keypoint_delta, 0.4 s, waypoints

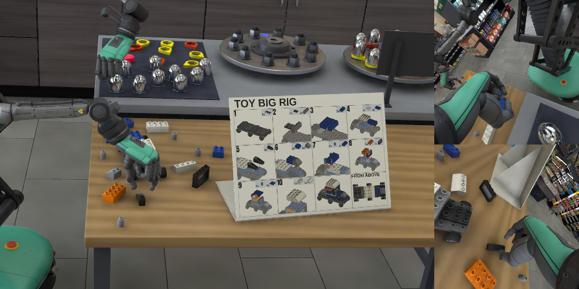R -105 921 1541, 3 99 -12, 100 -4 -4, 16, tips 15 25 124, 15 69 126, 6 43 74, -10 40 66, -21 39 60. L -255 848 2020, -1 100 1, 52 -1 85, 5, tips 18 -32 106, 18 -61 108, 7 -43 74, -10 -41 66, -22 -39 60. Base. Camera 969, 4 46 89, 100 -8 0

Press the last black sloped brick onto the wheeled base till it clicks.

R504491482494500547492502508t500500500i500500500m500500500r500500499l501500499 L500500500497500496502500504t500500500i500501500m500500500r500500499l500500500 B500500500
